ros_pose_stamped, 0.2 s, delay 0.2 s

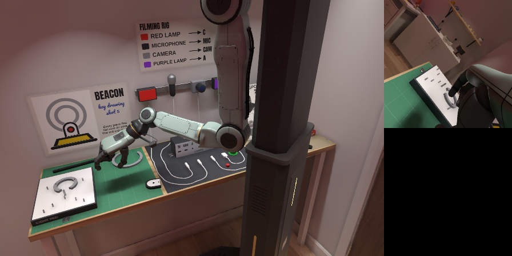R 478 215 907, 34 18 -93, 31 91 29, 42, tips 20 14 144, 19 98 145, 8 52 89, -13 49 80. Base. Camera -313 674 1493, 55 -70 -45, -80 -60 -3
pose: {position: {x: 0.4776, y: 0.2151, z: 0.9071}, orientation: {x: 0.181, y: 0.964, z: 0.120, w: 0.152}}
gripper: {position: 0.0425}
thumb: {thumb_x: 0.0199, thumb_y: 0.0138, thumb_z: 0.1437}
index: {index_x: 0.0194, index_y: 0.0983, index_z: 0.1453}
middle: {middle_x: 0.0081, middle_y: 0.0525, middle_z: 0.0894}
ring: {ring_x: -0.0135, ring_y: 0.0485, ring_z: 0.0796}
base: {forward: 0.0000, left: 0.0000, turn_left: 0.000}

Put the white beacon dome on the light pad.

pose: {position: {x: 0.4479, y: 0.1945, z: 0.8968}, orientation: {x: 0.032, y: 0.983, z: 0.092, w: 0.154}}
gripper: {position: 0.0426}
thumb: {thumb_x: 0.0198, thumb_y: 0.0136, thumb_z: 0.1437}
index: {index_x: 0.0195, index_y: 0.0978, index_z: 0.1453}
middle: {middle_x: 0.0081, middle_y: 0.0525, middle_z: 0.0892}
ring: {ring_x: -0.0135, ring_y: 0.0485, ring_z: 0.0794}
